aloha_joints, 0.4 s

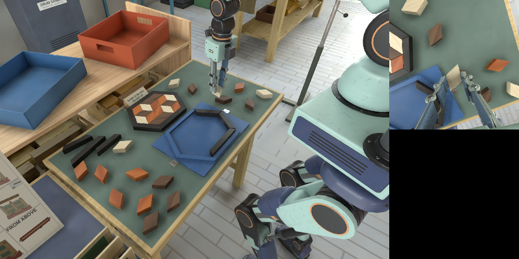R joints -5 43 0 114 0 23 -1, 472 40 792, 1 1 -100, 10 -99 0, 33. Torso joints 365. Base. Camera -96 584 1343, 56 -43 -71, -61 -79 0
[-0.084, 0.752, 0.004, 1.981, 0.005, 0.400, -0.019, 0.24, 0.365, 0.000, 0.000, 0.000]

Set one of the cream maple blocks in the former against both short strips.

[-0.207, 0.703, 0.096, 2.171, -0.194, 0.279, -0.238, 0.20, 0.365, 0.000, 0.000, 0.000]
